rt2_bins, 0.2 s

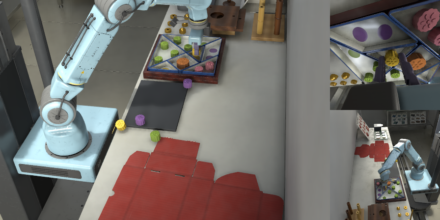R 482 327 54, -1 1 -100, 0 -100 -1, 28. Camera 694 -1077 942, -19 75 -64, 98 20 -6

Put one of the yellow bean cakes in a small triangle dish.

0 128 128 117 128 128 128 157
